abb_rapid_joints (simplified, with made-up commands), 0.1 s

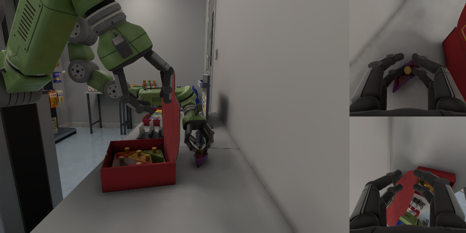R joints 16 -12 78 67 93 -151 -142, 541 -210 1029, 37 38 -85, -80 -33 -50, 24, tips 18 -20 146, 18 20 147, -18 20 147, -18 -20 146. L joints 6 1 49 44 73 -90 43, 627 73 820, 35 -67 -65, -89 -46 0, 16, tips 18 16 147, 18 -16 147, -18 -17 147, -18 17 147. Torso joints 670. Base. Camera 654 -579 1083, -19 96 -23, 98 20 1
T_ROB_R: MoveAbsJ [16.3,-11.6,78.2,67.5,93.3,-151.0,-141.6], v10, fine, tool0;
T_ROB_R: g_MoveTo 23.8;
T_ROB_R: Set_thumb [18.4,-19.8,146.3];
T_ROB_R: Set_index [18.4,20.0,146.7];
T_ROB_R: Set_middle [-18.4,20.5,146.5];
T_ROB_R: Set_ring [-18.4,-20.3,146.5];
T_ROB_L: MoveAbsJ [5.6,0.7,48.6,43.7,73.3,-90.2,43.5], v10, fine, tool0;
T_ROB_L: g_MoveTo 15.6;
T_ROB_L: Set_thumb [18.4,15.6,146.7];
T_ROB_L: Set_index [18.4,-16.0,146.6];
T_ROB_L: Set_middle [-18.4,-16.6,146.7];
T_ROB_L: Set_ring [-18.4,16.6,146.6];
Set_torso [669.6];
Set_base [0.0,0.0,0.0];

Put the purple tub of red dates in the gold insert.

T_ROB_R: Set_index [18.4,19.9,145.9];
T_ROB_R: Set_middle [-18.4,20.6,147.1];
T_ROB_R: Set_ring [-18.4,-20.4,146.4];
T_ROB_L: g_MoveTo 7.2;
T_ROB_L: Set_thumb [18.4,10.6,146.7];
T_ROB_L: Set_index [18.4,-11.0,146.6];
T_ROB_L: Set_middle [-18.4,-11.6,146.7];
T_ROB_L: Set_ring [-18.4,11.6,146.6];
